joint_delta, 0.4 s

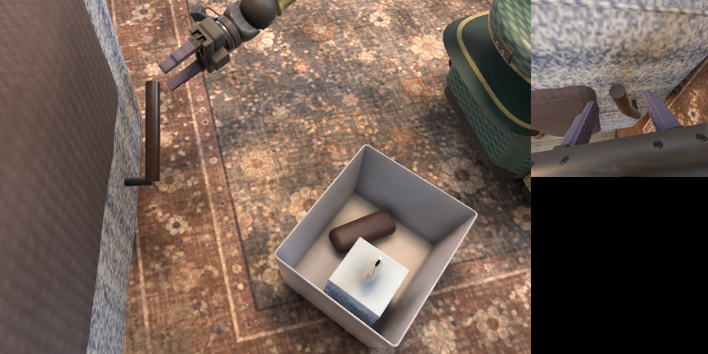R joints 54 104 77 74 -135 -6 -69, 795 -102 283, 88 44 -19, -5 -29 -95, 66. Torso joints 101. Camera 776 534 945, -14 -49 -86, -97 23 3

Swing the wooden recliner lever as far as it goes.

R466503503463505494501484
